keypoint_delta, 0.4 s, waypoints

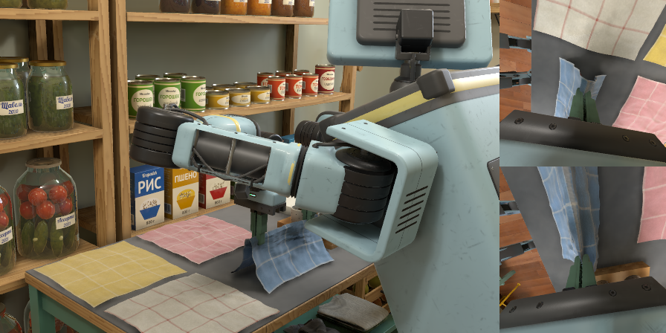R 157 475 1340, -1 100 -1, -76 0 65, 2. L 32 475 1209, 0 100 1, -76 -1 66, 2. Base. Camera 575, 1 25 97, 100 -3 0

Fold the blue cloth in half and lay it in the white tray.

R499460500505501498498501504 L500461500497501502504500496 B500500500
